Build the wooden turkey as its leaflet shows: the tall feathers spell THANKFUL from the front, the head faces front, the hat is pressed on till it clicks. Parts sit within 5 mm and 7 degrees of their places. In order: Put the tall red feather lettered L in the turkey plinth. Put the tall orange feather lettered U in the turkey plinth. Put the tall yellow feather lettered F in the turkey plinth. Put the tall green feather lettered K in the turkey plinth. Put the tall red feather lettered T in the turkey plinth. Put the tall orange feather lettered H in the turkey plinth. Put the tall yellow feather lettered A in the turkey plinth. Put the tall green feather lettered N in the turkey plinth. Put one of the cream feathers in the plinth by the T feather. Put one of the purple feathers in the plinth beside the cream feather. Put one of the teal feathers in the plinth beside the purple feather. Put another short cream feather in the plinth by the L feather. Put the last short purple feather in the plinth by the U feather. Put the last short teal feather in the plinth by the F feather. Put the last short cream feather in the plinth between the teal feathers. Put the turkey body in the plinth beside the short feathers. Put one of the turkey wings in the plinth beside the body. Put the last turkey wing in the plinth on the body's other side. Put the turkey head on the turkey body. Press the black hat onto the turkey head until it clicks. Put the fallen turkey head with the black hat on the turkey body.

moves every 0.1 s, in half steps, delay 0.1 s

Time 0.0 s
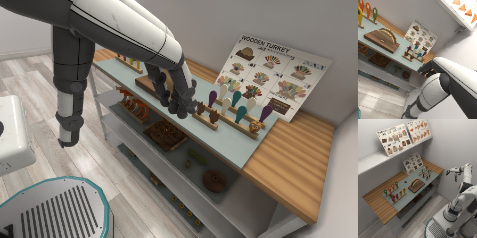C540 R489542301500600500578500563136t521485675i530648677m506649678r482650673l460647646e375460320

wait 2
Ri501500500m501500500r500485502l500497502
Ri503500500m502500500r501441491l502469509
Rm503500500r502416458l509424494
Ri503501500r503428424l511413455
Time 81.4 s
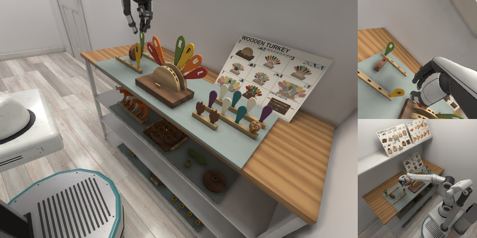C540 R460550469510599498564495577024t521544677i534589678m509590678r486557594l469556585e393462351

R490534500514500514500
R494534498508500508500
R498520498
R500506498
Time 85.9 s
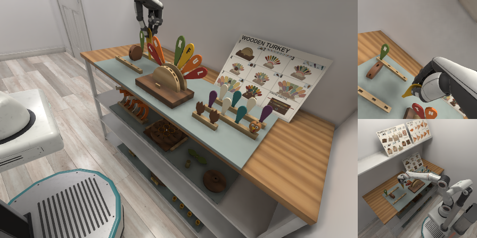C540 R476552478510600498564496576001t522555677i530577678m506577678r486557594l469556585e403467363

R568436476484500480500
R554434454484500478500
R526438432486500480500
R500450418488500482500
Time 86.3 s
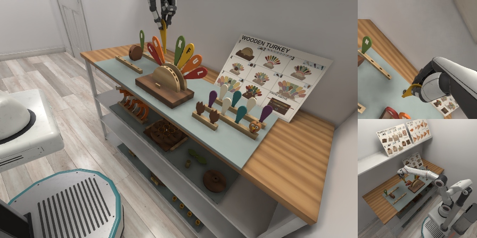C540 R489541473521597487564496577001t522555677i530577678m506577678r486557594l469556585e404468364

R488474418490500486500
R486494424492500490500
R494516448494502496500
R502524470
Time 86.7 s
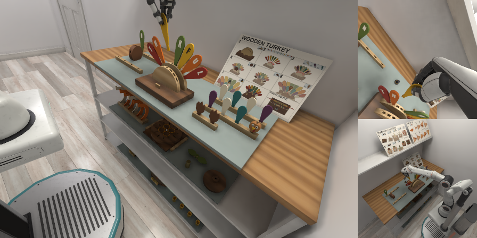C540 R489534455531593481563495577001t522555677i530577678m506577678r486557594l469556585e396463351

R504520488496500500500
R500506494
hold
hold
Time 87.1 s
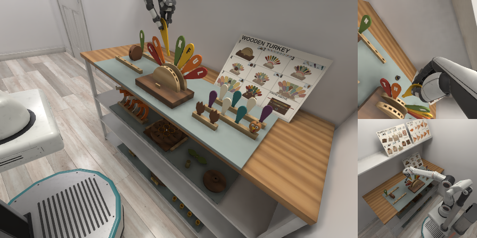C540 R489538453531593479563496577001t522555677i530577678m506577678r486557594l469556585e396463351

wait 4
R498500498
hold
hold
hold
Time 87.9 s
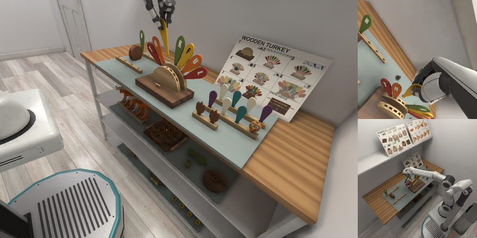C540 R489538453531593479563496577001t522555677i530577678m506577678r486557594l469556585e396463351

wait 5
R498508490500502500500
R498520482500502502500
R500524482500502502500
R502520486
R502518490
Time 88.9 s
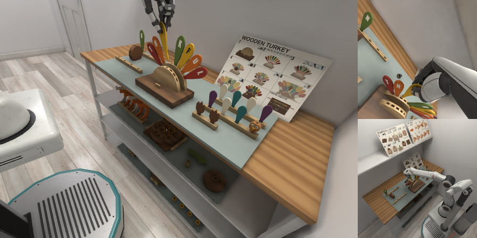C540 R489542450530593478565497576001t522555677i530577678m506577678r486557594l469556585e396462350

R504516492
R506518492
R506522490
R506522490
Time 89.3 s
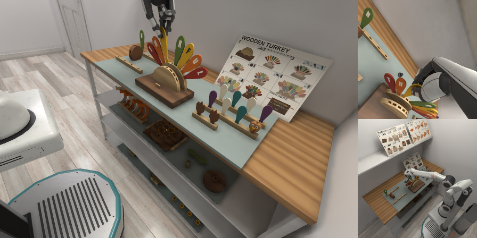C540 R490546449530593478565497576001t522555677i530577678m506577678r486557594l469556585e396462350

R506520492
R504512494
R502502496500500500500
hold
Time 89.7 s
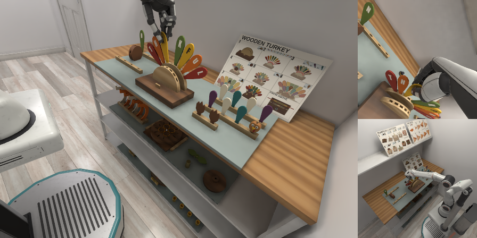C540 R491550448530593478565497576001t522555677i530577678m506577678r486557594l469556585e397463351

hold
Rt498503499i500497499m499500500
Rt499501500i500499500m499500500
Rt500499500i500501500m500501500
hold
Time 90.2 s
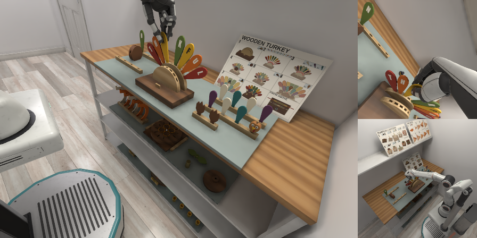C540 R491550448530593478565497576003t521553677i530578678m505578678r486557594l469556585e397463351

Rt501499500i500502500m501502500
Rt500498500i500502500m500502500
Rt500494500i500506500m500506500
R498494500t500491500i501509500m501509500
